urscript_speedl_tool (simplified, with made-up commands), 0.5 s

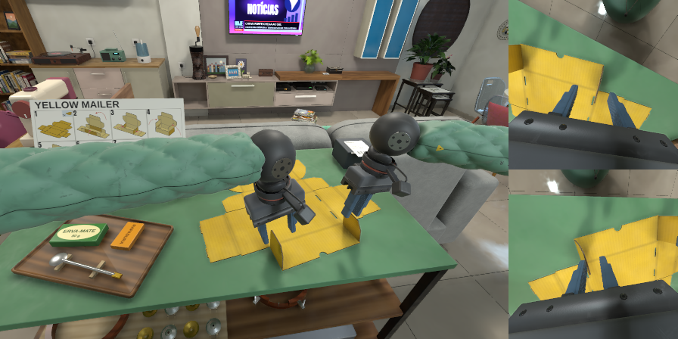R 254 409 423, -17 98 -6, -92 -18 -35, 24. L 66 409 353, 17 98 7, -92 18 -35, 55. Camera 498, 2 57 82, 100 -3 0

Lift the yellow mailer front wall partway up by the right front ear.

right: speedl(in_tool([0.076, -0.020, 0.009, 0.05, -0.06, -0.01]), a=5)
right: rq_move(238)
left: speedl(in_tool([-0.146, -0.139, 0.012, -0.24, -0.36, 0.02]), a=5)
left: rq_move(28)
